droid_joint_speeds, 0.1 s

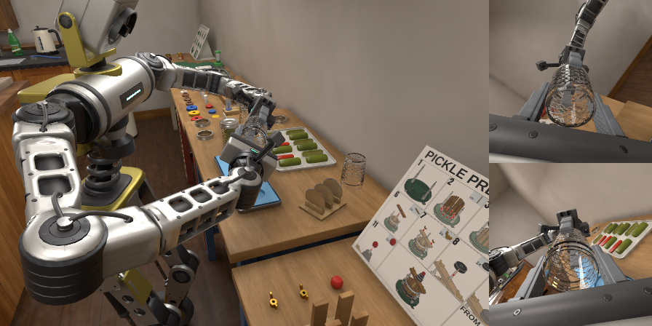R joints 77 55 -93 111 3 35 -78, 400 -21 1096, -1 100 0, 87 1 -50, 64. L joints 56 53 -67 111 -23 37 -146, 401 23 1094, 0 -100 0, -50 0 -87, 59. Torso joints 437. Base. Camera 476 -684 1413, -13 86 -50, 99 13 -3

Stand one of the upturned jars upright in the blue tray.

[-0.01, -0.01, 0.00, -0.01, 0.00, 0.00, -0.01, 0.51, 0.00, -0.01, -0.01, -0.01, 0.00, 0.01, 0.00, 0.20, 0.000, 0.000, 0.000, 0.00]
